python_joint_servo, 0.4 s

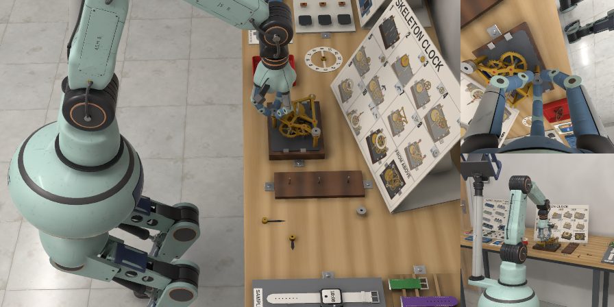R joints 1 1 113 0 55 -125, 382 -3 83, 0 0 -100, -57 82 0, 14, tips 0 -15 146, 14 6 146, -12 8 147. Torso joints 148. Base. Camera 302 -1231 1315, -2 66 -75, 100 -2 -4
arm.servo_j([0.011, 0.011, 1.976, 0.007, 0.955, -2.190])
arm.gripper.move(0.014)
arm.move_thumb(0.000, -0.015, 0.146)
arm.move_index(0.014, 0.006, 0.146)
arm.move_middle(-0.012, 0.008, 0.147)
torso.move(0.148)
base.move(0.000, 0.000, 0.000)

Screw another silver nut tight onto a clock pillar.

arm.servo_j([0.010, 0.009, 1.978, 0.004, 0.951, -1.232])
arm.gripper.move(0.000)
arm.move_thumb(0.000, -0.005, 0.141)
arm.move_index(-0.001, 0.002, 0.139)
arm.move_middle(0.001, -0.001, 0.139)
